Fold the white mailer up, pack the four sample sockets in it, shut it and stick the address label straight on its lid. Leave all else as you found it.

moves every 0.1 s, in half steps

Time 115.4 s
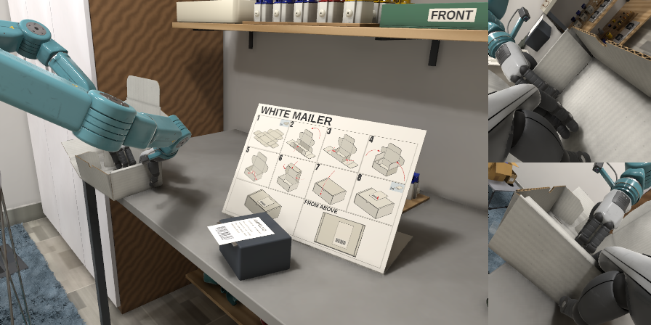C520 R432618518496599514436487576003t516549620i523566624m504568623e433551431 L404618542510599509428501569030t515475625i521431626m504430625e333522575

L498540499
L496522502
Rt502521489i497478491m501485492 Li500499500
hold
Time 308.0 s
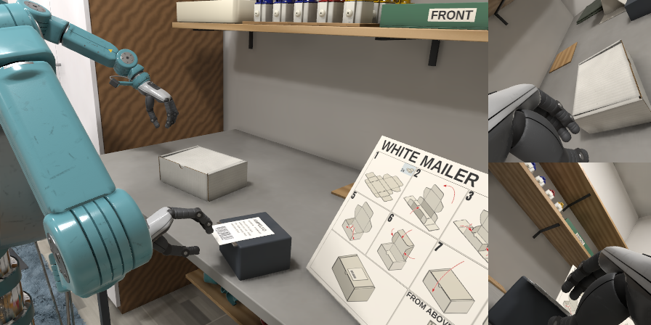C520 R477605418582547534543412518035t515522624i521572625m504572625e458563346 L432585565508600498403509521021t515471624i521435626m504435625e344508554

hold
hold
R511498506t500505500i500496500m500495500
R522498511i500491500m500490500
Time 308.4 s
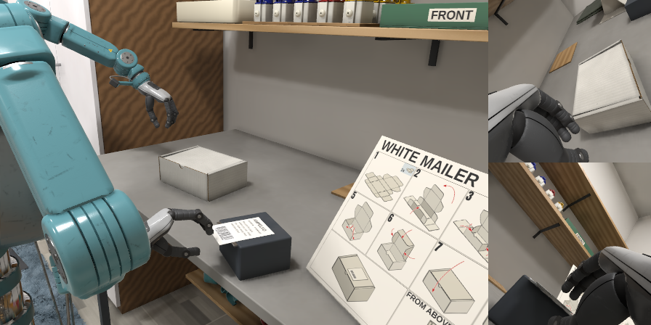C520 R478605419582547534543412518033t515523624i521571625m504571625e458563346 L432585565508600498403509521021t515471624i521435626m504435625e344508554

R527496512i500496500m500495500e500496497
R527496512t500504500i500496500m500495500e497498495
R525496510i500497500
R524498512t500503500
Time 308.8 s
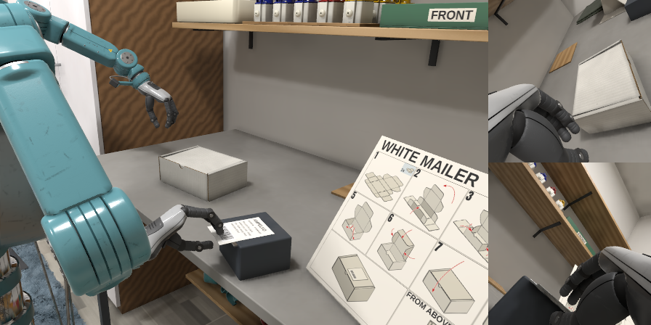C520 R483604421582547534543412518020t515529624i521564625m504563625e458563346 L432585564508600498403509522021t515471624i521435626m504435625e344508554

R516498508t500504499
Rt501515496i500491497m500495498
Rt500502500i500499500m500499500
Rt501509497i500494498m500497498
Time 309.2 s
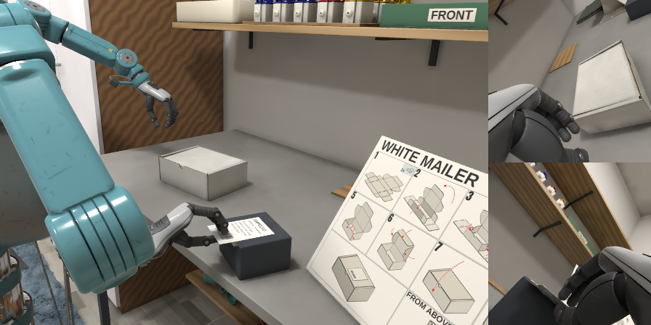C520 R485604422582547534543412518006t516538622i521558624m504560624e459562346 L432585565508600498403509522021t515471624i521435626m504435625e344508554

Rt499493502i500504502m500503501
Rt500504501i500493500m500492499
Ri500494500
Rm500493499
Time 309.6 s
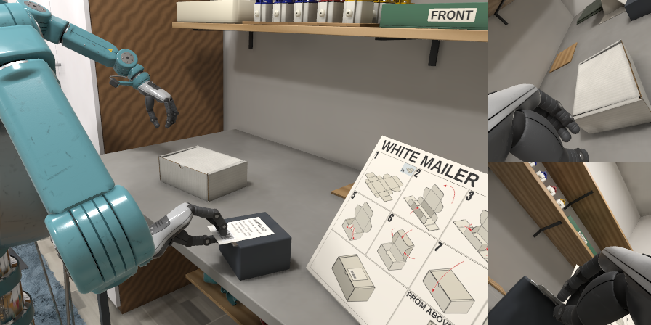C520 R485604422582547534543412518002t516538624i521554625m504555624e459562346 L432585565508600498403509521021t515471624i521435626m504435625e344508554

Rt500504500i500496499
Rt500506499i500495498m500496499
Rt500508499i499493498m500494498
Rt501510498i499491497m500493497
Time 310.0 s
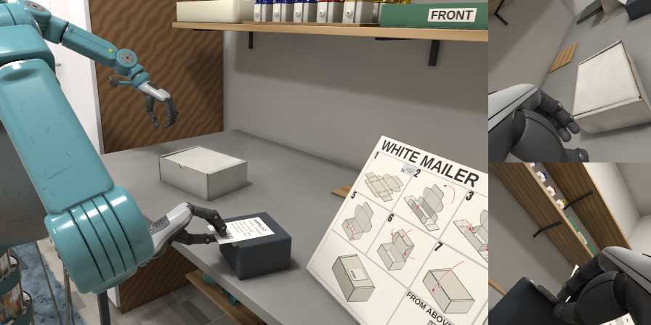C520 R485603422582547534543412518000t515539625i521553625m504554625e459562346 L432585565509600498403509521021t515471624i521435626m504435625e344508554

Rt501512496i499490496m500492496
Rt501513495i499490496m501491495
Rt502514494i499489495m501490494
hold
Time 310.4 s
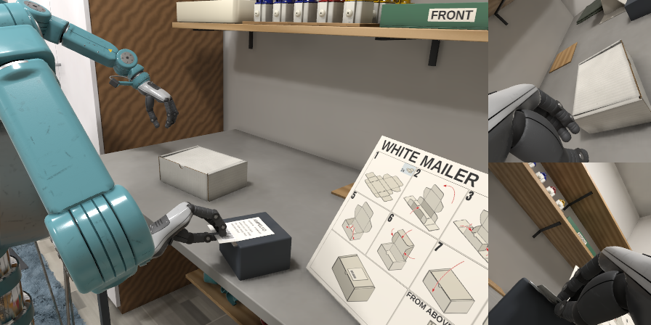C520 R485603422582546534543411518000t515541624i520552625m504553624e459562346 L432585565508600498403509521021t515471624i521435626m504435625e344508554

Rt499501499i501499499m500499499
Rt500502499m500499499
R500502500t500503498m500498499
R497490500t500506498m500497499
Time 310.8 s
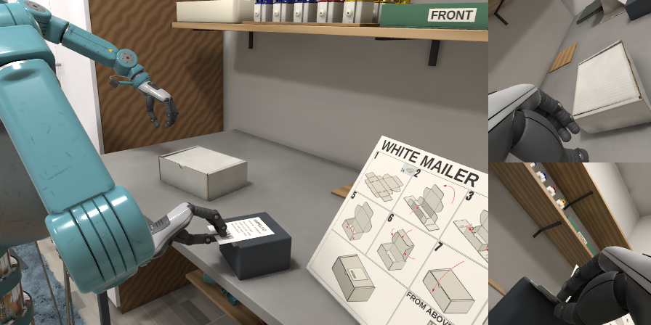C520 R485603422582547534543411518000t515539624i522553624m504553624e459562346 L432585565508600498403509521021t515471624i521435626m504435625e344508554

R494476498t500508498i500497499m500496499
R487458494501500498500t500509498i499496499m500495499
R478444495502500494500
R477436512503498490500t499500500i499498500m500500499
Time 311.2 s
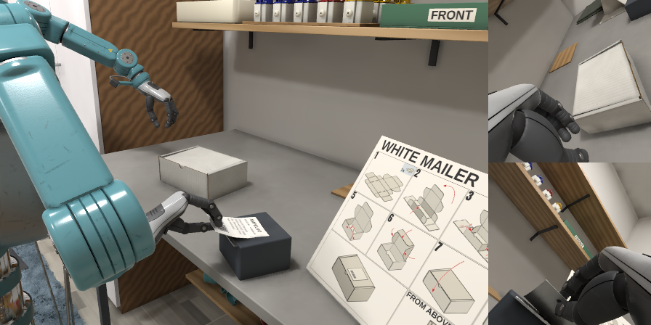C520 R483596421582545534542411517000t515541624i521553625m504551624e460560344 L432585565509600498403509522021t515471624i521435626m504435625e344508554

R477438538503494490500i499497499m501501499
R478454573502490494500t499501499i499496498m501502498
R483472602501488498500t500503498i500495497m501501498e505540556
R485484615500486500500t501505498m501500499e505546572
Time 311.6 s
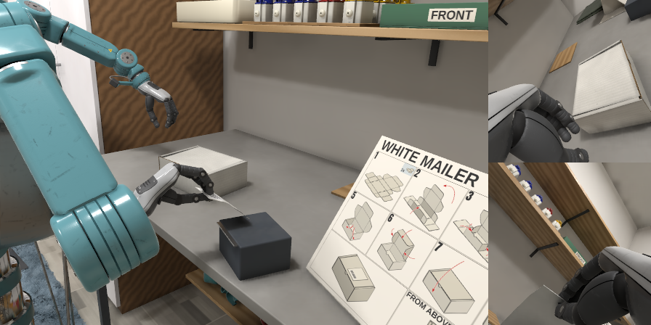C520 R478586435582541540537409518000t514540624i520551624m505554623e460564350 L432585564508600498403509521021t515471624i521435626m504435625e344508554

R485486618500484500500t501506498i501497498m500498500e503544575
R484488617500484500500e500540578
R483486618500484503500e501536584
R484488619500484503500e498530587
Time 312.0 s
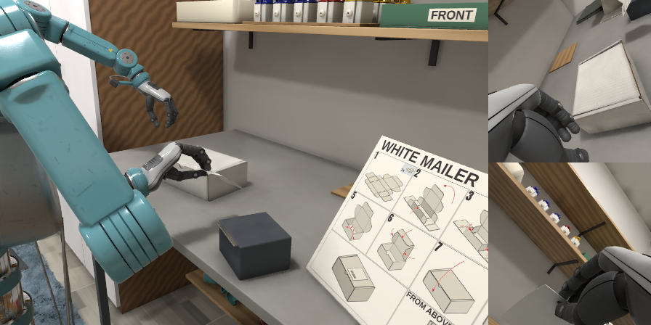C520 R475583460577541548535409522000t515540624i522551623m505554623e460573366 L432585565508600498403509521021t515471624i521435626m504435625e344508554

R484490619499484502500e497524588
R484494619499484502500e496518590
R483498618499484502500e494512591
R484500619499484502500e491506592
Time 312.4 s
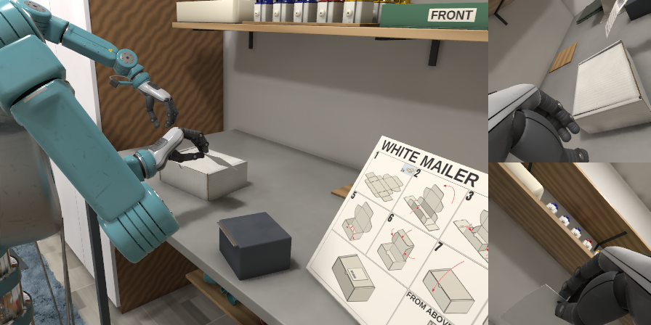C520 R471581485572542555533409526000t515540624i522551623m505554623e459577385 L432585565508600498403509521021t515471624i521435626m504435625e344508554

R484502619499484502500e489500592
R484502619500484503500e487496593
R485502618500484503500e485490594
R485502618499484502500e480484593
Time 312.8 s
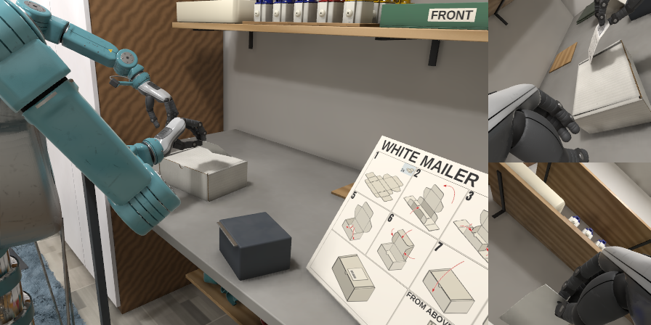C520 R467581510565543563531410530000t515540624i522551623m505554623e456576405 L432585565508600498403509521021t515471624i521435626m504435625e344508554

R486500611499486502500e480478587
R491500570
R497502526
R502504501499498502500
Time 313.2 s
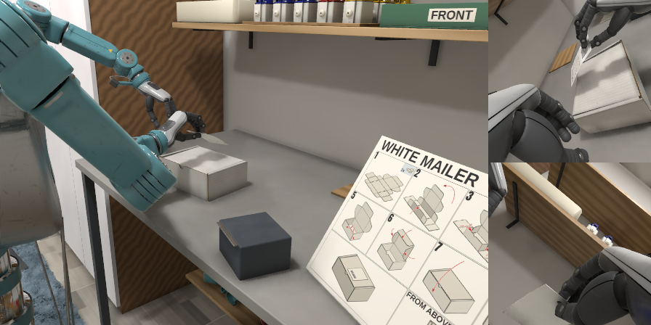C520 R465581526561543566529410532000t515540624i522551623m505554623e453573417 L432585565508600498403509521021t515471624i521435626m504435625e344508554

hold
hold
hold
hold
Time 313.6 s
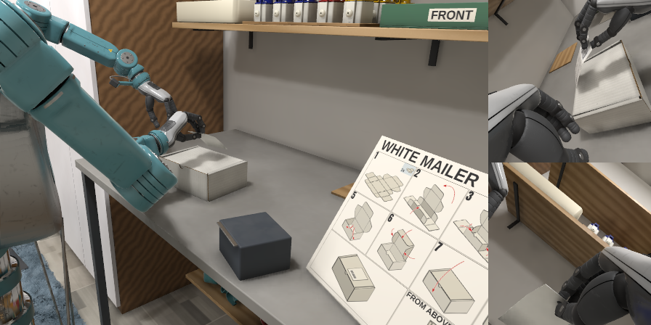C520 R465581526561544566529410532000t515540624i522551623m505554623e453573417 L432585565508600498403509521021t515471624i521435626m504435625e344508554

R500504500503506503500 L520498485502502501500t500503500i500498500m500497500
R499506502505514504500 L540498471500504503500t500505500i500496500m500495500
R497506503506518505500 L551496464502506504500m500496500
R499508502505516507500 L549498466502506504500
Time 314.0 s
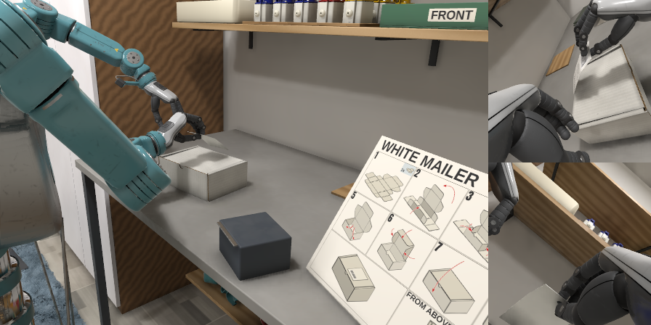C520 R465582526565543563534410527000t515540624i522551623m505554623e449574420 L439585560506600498403507524029t515475624i521431626m504431625e351507553

R497520497502510504500 L549496466502506504500
R495534493 L549498463500506503500
R491536490 L549498463502506501500
R489532488 L549498463502506504500
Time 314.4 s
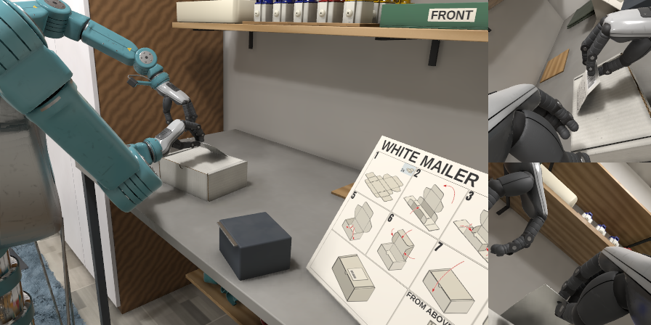C520 R464588525567544560536410525000t515540624i522551623m505554623e445576421 L449584552504600499404504528030t514476624i521431626m504431625e362505551

R487532487 L548496464502506504500
R489532488 L548496464500506503500
R491532490 L547500466502506501500
R492530494 L547502466502506501500
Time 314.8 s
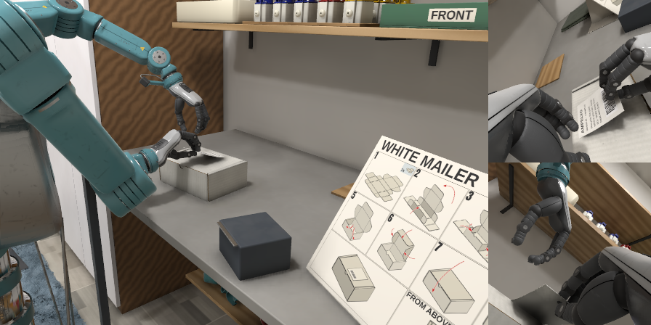C520 R462594522567544560536410525000t515540624i522551623m505554623e443577419 L459584545501600500405501533030t514476624i521431626m504431625e372505546

R495520496 L541506466502504501500
L537510468
L534512471
R500500500 L531514472
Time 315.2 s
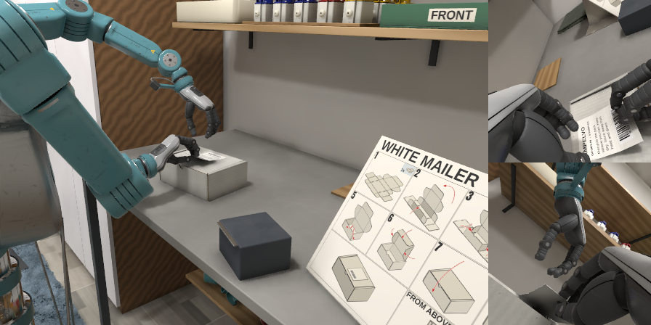C520 R461597522567544560536410525000t515540624i522551623m505554623e442578419 L467585538501600500406500534030t514476624i521431626m504431625e381507542

L531516472500500500500
L529520475
L518528484
L505540494
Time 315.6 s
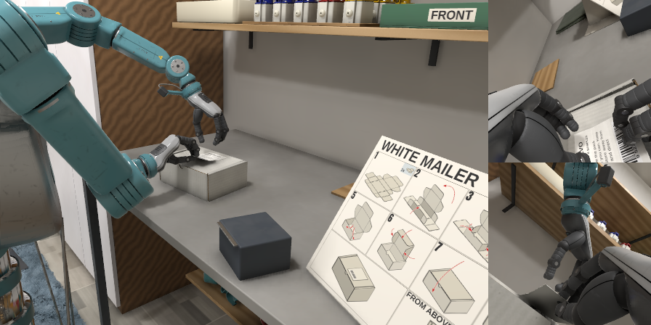C520 R461597522567544560536410525000t515540624i522551623m505554623e442578419 L472590533500600500406500534030t514476624i521431626m504431625e386511538

L498546499
L498544499
L498534499
L500526500
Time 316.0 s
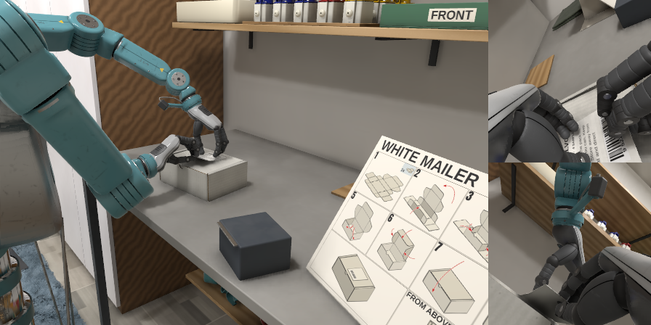C520 R461597522567544560536410525000t515540624i522551623m505554623e442578419 L472598533500600500406500534030t514476624i521431626m504431625e388517537

L500522500
L498524499
Lt499499500
Lt499498500
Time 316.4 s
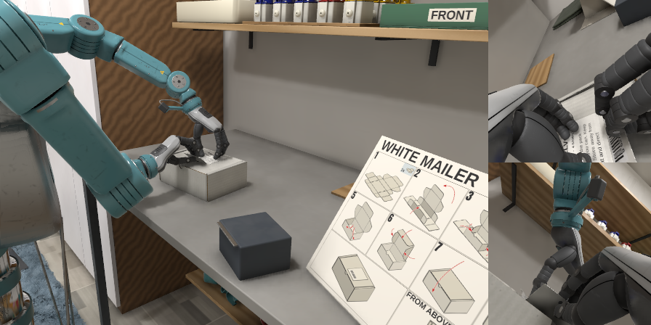C520 R462597522567544560536410525000t515539624i522551623m505553623e442578420 L473599533501600500406501534031t516477624i521431625m504431625e388518537

hold
Lt499497500m500499501
hold
Rt499495500i500510500m501511499 Li500499500
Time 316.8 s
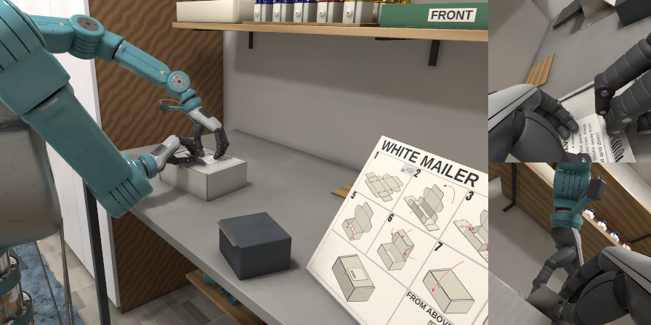C520 R462597522567544560536410525000t515539624i522551623m505553623e442578419 L473600533501600500406501534031t516477625i521431625m504431625e388518537

Rt499493500i499510500 Lt499496500
Rt499492499i499510500m501511498
Rt500496499i501511501m500507501 L497522500i500499500
Rt502502499i502507501m500503501 Lt498496499
